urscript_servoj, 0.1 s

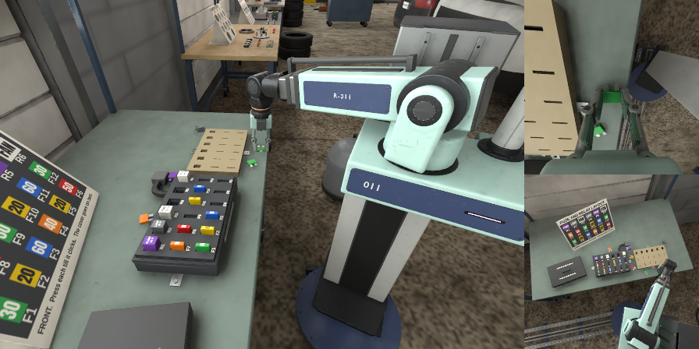R joints 108 79 15 15 0 -79 44, -97 -458 15, 0 0 -100, -47 88 0, 29. Torso joints 709. Base. Camera 646 -88 537, -71 -35 -62, -44 90 0
servoj([1.8813, 1.3731, 0.015, 0.015, 0.0000, -1.3729, 0.7676])
rq_move(179)
set_torso([0.709])
set_base([0.000, 0.000, 0.0000])

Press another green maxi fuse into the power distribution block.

servoj([1.8806, 1.3702, 0.016, 0.016, 0.0003, -1.3699, 0.7684])
rq_move(189)
set_base([0.000, 0.000, 0.0001])
